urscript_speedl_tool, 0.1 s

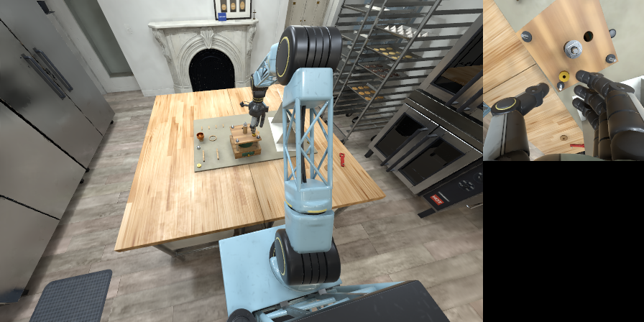R 89 648 818, -1 100 0, 34 0 94, 46, tips 0 -39 176, 30 30 178, 0 30 178, -30 30 178. Base. Camera 1792, 0 77 64, 100 0 0

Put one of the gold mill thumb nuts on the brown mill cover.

speedl(in_tool([0.011, -0.003, 0.025, 0.04, -0.01, -0.12]), a=5)
rq_move(186)
set_thumb([0.000, 0.011, -0.004])
set_index([0.000, 0.000, 0.000])
set_middle([0.000, 0.000, 0.000])
set_ring([0.000, 0.000, 0.000])
set_base([0.000, 0.000, 0.00])
